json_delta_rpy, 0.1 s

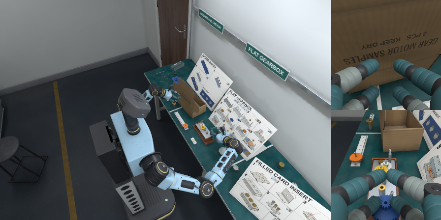R 555 -49 138, -1 90 -44, 100 2 0, 0, tips 19 -7 131, 19 8 131, -19 13 131, -19 -14 131. L 479 327 155, 79 -14 -60, -18 -98 0, 16, tips 19 16 131, 19 -16 131, -19 -16 131, -19 16 131. Base. Camera -13 -607 1259, 24 60 -76, 90 -43 -4

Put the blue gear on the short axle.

{"right": {"position": {"x": -0.9, "y": 16.5, "z": -4.1}, "rotation": {"roll": 2.4, "pitch": 0.0, "yaw": -0.2}}}
